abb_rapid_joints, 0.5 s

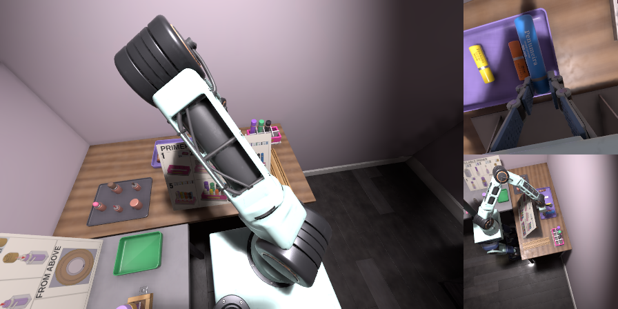R joints -43 47 -39 110 53 33 152, 518 98 78, 13 1 -99, -3 -100 -1, 26. Torso joints 408. Base. Head -10 54. Camera -7 123 735, 58 -10 -81, -17 -98 0
MoveAbsJ [-42.8,46.8,-39.1,110.4,52.6,33.0,151.9], vmax, fine, tool0;
g_MoveTo 25.8;
Set_torso [408.2];
Set_base [0.0,0.0,0.0];
Set_head [-10.1,54.0];

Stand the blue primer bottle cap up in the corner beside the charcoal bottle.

MoveAbsJ [-40.2,28.3,-42.3,114.2,41.4,37.6,131.3], vmax, fine, tool0;
g_MoveTo 0.0;
Set_base [-0.1,-0.2,0.0];
Set_head [-10.1,53.9];
